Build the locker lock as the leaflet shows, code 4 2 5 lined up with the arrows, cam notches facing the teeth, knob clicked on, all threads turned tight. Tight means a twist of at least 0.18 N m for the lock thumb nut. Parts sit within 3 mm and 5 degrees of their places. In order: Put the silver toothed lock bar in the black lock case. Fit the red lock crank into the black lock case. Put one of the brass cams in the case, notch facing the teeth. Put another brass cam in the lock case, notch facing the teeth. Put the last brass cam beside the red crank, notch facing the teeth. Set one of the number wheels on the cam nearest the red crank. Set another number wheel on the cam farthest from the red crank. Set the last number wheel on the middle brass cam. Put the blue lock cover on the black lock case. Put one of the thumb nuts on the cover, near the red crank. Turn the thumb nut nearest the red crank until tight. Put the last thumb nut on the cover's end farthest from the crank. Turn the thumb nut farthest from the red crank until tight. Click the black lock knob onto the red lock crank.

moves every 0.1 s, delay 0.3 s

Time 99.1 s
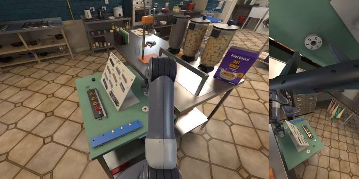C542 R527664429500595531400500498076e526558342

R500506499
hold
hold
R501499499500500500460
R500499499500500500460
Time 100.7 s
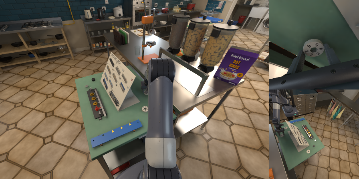C542 R526665430499595531400500497051e526561345

R490499447497482500500
R486502447498482501500
R480500449498481501500
R474497454498481500500
R467493463499482500500
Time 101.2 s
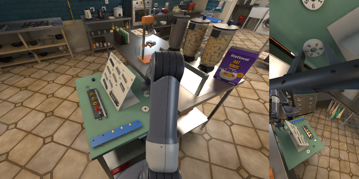C542 R523656412492596527403499475051e526548332

R461490469500482500500
R459489476500482500500
R460490480500484500500
R469492486501488500500
R482494491501493500500
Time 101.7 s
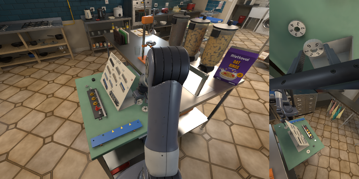C542 R508654392484596522416499446051e522539318

R492497496500497500500
hold
hold
hold
hold
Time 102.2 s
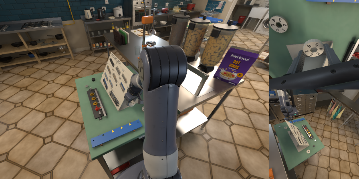C542 R494650385481596519428500431051e517537312

hold
R501500500
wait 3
B499502498
B498508494
B495516488
R499499499 B493525481
B491534474
